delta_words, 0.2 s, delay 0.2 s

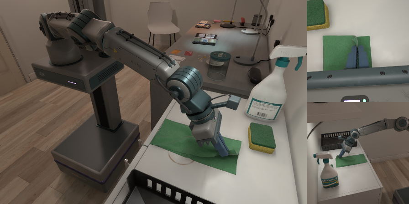R 189 410 328, 52 82 -23, -39 -1 -92, 3. Camera 1255, -1 59 80, 100 1 0

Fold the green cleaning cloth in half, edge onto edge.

R left 1 down 4 near 3 tipaway 0 open 3
